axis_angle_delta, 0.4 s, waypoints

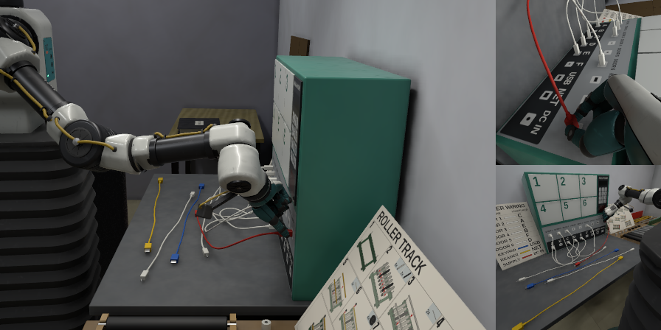R 611 -413 963, 63 -4 -77, 1 100 -4, 0, tips 18 38 123, 16 60 126, 6 45 63, -10 43 56, -22 42 51. Base. Camera 388 -1343 1386, 14 95 -28, 99 -14 2

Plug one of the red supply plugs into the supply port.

position: -0.4 0.1 -0.2; rotation: 0.53 -0.15 -0.84 3.9; thumb: -0.1 1.8 -0.7; index: 0.4 -2.4 -1.0; middle: 0.0 0.0 0.0; ring: 0.0 0.0 0.0; little: 0.0 0.0 0.1
base: 0.0 0.0 0.0
